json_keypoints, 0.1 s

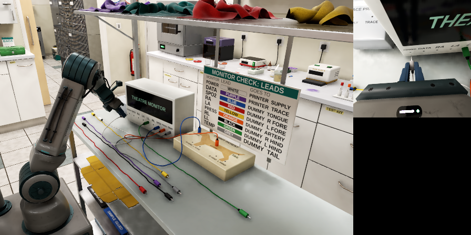R 519 311 914, 55 8 -83, 14 -99 0, 12. Base. Camera -20 -827 1437, 56 72 -40, 79 -61 1
{"arm": {"points": [452.3, 301.0, 1013.2, 516.7, 326.4, 913.9, 521.2, 295.1, 913.8]}, "base": [0.0, 0.0, 0.000]}

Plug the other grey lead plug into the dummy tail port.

{"arm": {"points": [449.1, 300.4, 1016.0, 514.8, 319.4, 916.8, 517.5, 299.2, 916.8]}, "base": [0.0, 0.0, 0.001]}
